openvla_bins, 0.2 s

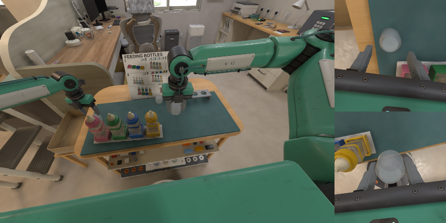R 37 -15 495, 0 64 77, 100 -7 6, 52. L -429 6 629, 1 65 76, 100 4 -5, 68. Base. Camera 1285, 0 -64 -76

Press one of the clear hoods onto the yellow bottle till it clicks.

88 123 117 128 128 128 92 127 128 129 128 128 128 159 128 128 128
